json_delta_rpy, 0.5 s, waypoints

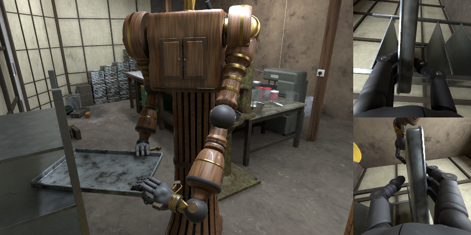R 240 -176 906, 89 42 16, -15 -7 99, 31, tips 0 -25 145, 23 24 147, 0 24 147, -23 23 146. L 446 -102 907, -25 -97 2, -1 -2 -100, 0, tips 0 8 144, 23 -7 146, 0 -7 146, -23 -7 146. Camera 1093 246 1426, -91 -27 -33, -28 96 -3

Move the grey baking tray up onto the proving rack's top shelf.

{"right": {"position": {"x": 2.2, "y": -22.6, "z": 2.6}, "rotation": {"roll": 0.4, "pitch": -1.0, "yaw": 2.3}, "thumb": {"thumb_x": 0.0, "thumb_y": -0.4, "thumb_z": 0.0}, "index": {"index_x": 0.0, "index_y": -0.6, "index_z": 0.0}, "middle": {"middle_x": 0.0, "middle_y": 0.3, "middle_z": 0.1}, "ring": {"ring_x": 0.0, "ring_y": 1.2, "ring_z": 0.0}}, "left": {"position": {"x": -0.4, "y": 2.6, "z": 0.9}, "rotation": {"roll": 0.0, "pitch": 0.0, "yaw": -0.1}, "thumb": {"thumb_x": 0.0, "thumb_y": -29.7, "thumb_z": -19.3}, "index": {"index_x": 0.0, "index_y": 14.5, "index_z": -6.5}, "middle": {"middle_x": 0.0, "middle_y": 14.4, "middle_z": -6.6}, "ring": {"ring_x": 0.0, "ring_y": 15.2, "ring_z": -6.8}}}
